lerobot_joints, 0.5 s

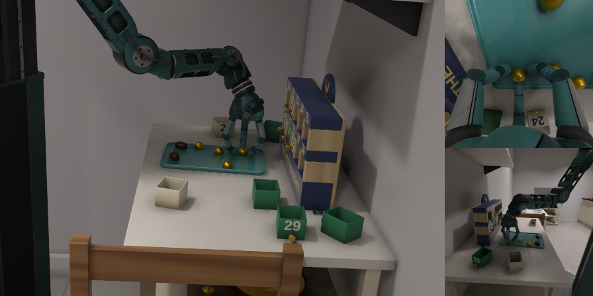R joints -61 29 61 -37 -74 -111, 375 395 21, 0 0 -100, -100 6 0, 34, tips 0 -25 153, 22 12 152, -22 13 152. Torso joints 783. Base. Camera 1025 -971 583, -43 83 -35, 87 48 7
{"j1.pos": -60.6, "j2.pos": 29.0, "j3.pos": 61.1, "j4.pos": -36.7, "j5.pos": -73.7, "j6.pos": -110.7, "grip.pos": 23, "thumb_x.pos": 0.0, "thumb_y.pos": -25.2, "thumb_z.pos": 152.7, "index_x.pos": 21.6, "index_y.pos": 12.5, "index_z.pos": 152.0, "middle_x.pos": -21.8, "middle_y.pos": 12.6, "middle_z.pos": 152.5, "t1.pos": 783.3, "forward.pos": 0.0, "left.pos": 0.0, "turn_left.pos": 0.0}

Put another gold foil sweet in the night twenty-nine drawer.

{"j1.pos": -60.6, "j2.pos": 28.9, "j3.pos": 61.3, "j4.pos": -36.7, "j5.pos": -73.8, "j6.pos": -110.7, "grip.pos": 6, "thumb_x.pos": 0.0, "thumb_y.pos": -16.5, "thumb_z.pos": 152.7, "index_x.pos": 15.8, "index_y.pos": 9.0, "index_z.pos": 152.8, "middle_x.pos": -16.3, "middle_y.pos": 8.7, "middle_z.pos": 152.5, "t1.pos": 783.3, "forward.pos": -0.1, "left.pos": 0.0, "turn_left.pos": 0.0}
